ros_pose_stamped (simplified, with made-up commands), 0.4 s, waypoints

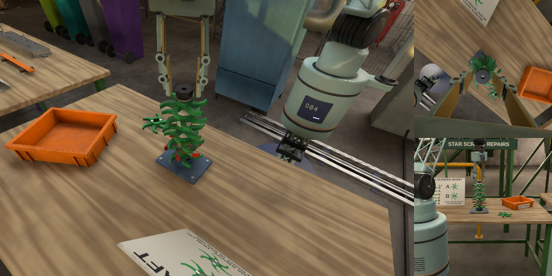R 743 -327 1085, 0 0 -100, 58 -81 -1, 63. Base. Camera 1098 -48 1320, -65 -36 -68, -54 84 8
pose: {position: {x: 0.7425, y: -0.3269, z: 1.0846}, orientation: {x: -0.952, y: -0.305, z: 0.001, w: 0.002}}
gripper: {position: 0.0629}
base: {forward: 0.0000, left: 0.0000, turn_left: 0.000}

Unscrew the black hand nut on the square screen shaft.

pose: {position: {x: 0.7425, y: -0.3268, z: 1.0847}, orientation: {x: -1.000, y: -0.007, z: -0.001, w: -0.001}}
base: {forward: 0.0000, left: 0.0001, turn_left: 0.000}
